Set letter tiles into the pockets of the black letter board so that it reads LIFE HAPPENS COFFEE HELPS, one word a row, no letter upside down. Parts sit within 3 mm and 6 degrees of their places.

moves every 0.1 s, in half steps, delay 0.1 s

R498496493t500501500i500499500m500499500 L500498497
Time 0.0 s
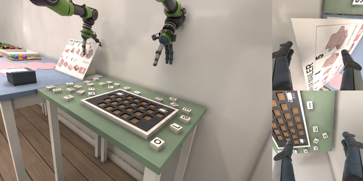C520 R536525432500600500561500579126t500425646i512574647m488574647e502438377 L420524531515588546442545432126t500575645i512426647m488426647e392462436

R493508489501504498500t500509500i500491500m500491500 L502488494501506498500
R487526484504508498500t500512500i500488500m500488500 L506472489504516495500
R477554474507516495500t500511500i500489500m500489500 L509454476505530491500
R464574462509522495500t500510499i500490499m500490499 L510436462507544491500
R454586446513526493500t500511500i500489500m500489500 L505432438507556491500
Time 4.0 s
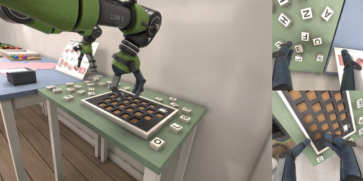C520 R505547369514596524585476547038t500472646i512527647m488527647e459483296 L436549477500600500419500559126t500575645i512426647m488426647e398485398

B545481476
B537485480
B525490487
B511495494
hold
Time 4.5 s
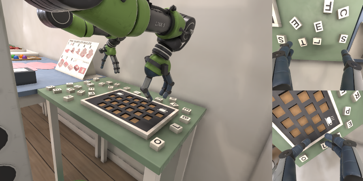C520 R524548371515596523588477542038t500472646i512527647m488527647e472482301 L462549483499600500423500564126t500575645i512426647m488426647e418485406

hold
hold
hold
hold
hold
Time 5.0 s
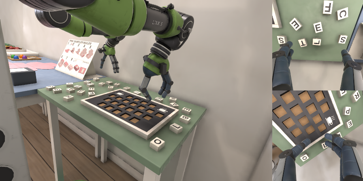C520 R523547371515596523587476542038t500472646i512527647m488527647e473483301 L461549483500600500423500564126t500575645i512426647m488426647e418485406

hold
hold
hold
hold
hold
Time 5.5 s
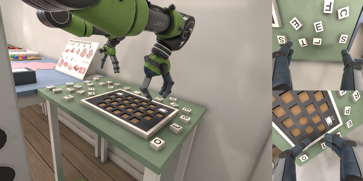C520 R523547371515596523587476542038t500472646i512527647m488527647e473483301 L461549483500600500423500564126t500575645i512426647m488426647e418485406

hold
R511494519503512502500 L500510500t500493500i500507500m500507500
R521486542506524505500 L498524499t500488500i500512500m500512500
R539478574507542511500 L498540499498500499500t500488500i500511500m500511500
R552476599502554517500 L500552500t500489500i500511500m500511500
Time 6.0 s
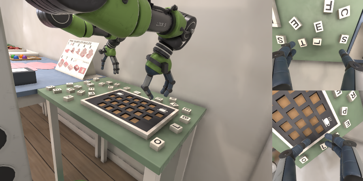C520 R526546376516596523592477532038t500472646i512527647m488527647e476484305 L461552483500600500423500564110t500564646i512437647m488437647e419485407

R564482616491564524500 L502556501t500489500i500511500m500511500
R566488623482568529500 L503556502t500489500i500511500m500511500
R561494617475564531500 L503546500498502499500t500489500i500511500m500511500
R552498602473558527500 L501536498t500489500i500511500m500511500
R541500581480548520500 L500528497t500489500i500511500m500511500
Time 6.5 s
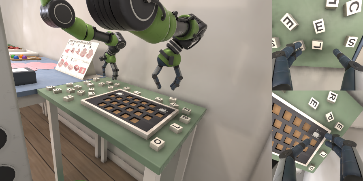C520 R538544399505600507600495491038t500472646i512527647m488527647e496485328 L462563483500600499424501565078t500548646i512453647m488453647e420485409

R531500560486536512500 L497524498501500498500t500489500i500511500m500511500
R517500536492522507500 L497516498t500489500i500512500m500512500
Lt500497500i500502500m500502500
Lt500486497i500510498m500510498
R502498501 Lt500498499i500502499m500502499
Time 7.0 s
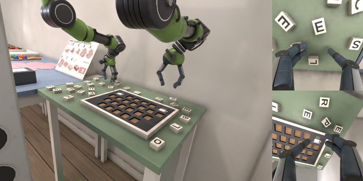C520 R542544406500600500597500475038t500472646i512527647m488527647e503483336 L461566483501600499424501565052t500535646i512465647m488465647e421485409

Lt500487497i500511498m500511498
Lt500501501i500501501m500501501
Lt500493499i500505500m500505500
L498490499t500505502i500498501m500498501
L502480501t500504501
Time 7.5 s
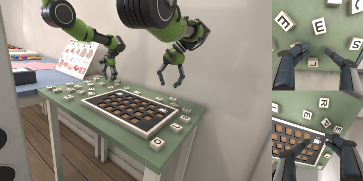C520 R542544407500600500597500475038t500472646i512527647m488527647e503483336 L461566483501600499424501565037t500527644i512472646m488472646e421485409

L513472510500498500500
L527470521500494500500
L547478537500492500500
L559490549500488500500
L555504546500490500500
